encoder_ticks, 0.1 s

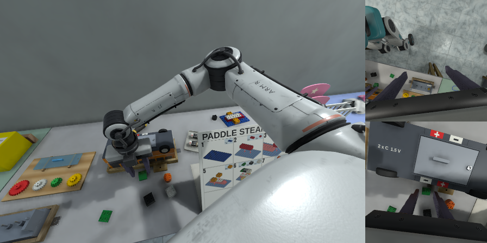R joints 97 15 -112 97 -86 69 98, 422 -31 47, 1 0 -100, -31 -95 0, 48. L joints 39 121 -18 121 -56 97 -162, 254 432 304, 0 0 -100, 0 100 0, 128. Torso joints 357. Base. Head -33 43. Camera 139 -45 531, 61 -40 -68, -55 -84 0
3152,2220,775,3157,1070,2837,3165,48,2487,3428,1848,3428,1408,3153,207,128,357,0,0,2048,1671,2538

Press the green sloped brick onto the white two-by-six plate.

3128,2218,762,3147,1054,2820,3163,48,2487,3428,1848,3428,1408,3153,207,128,357,0,0,2048,1672,2538
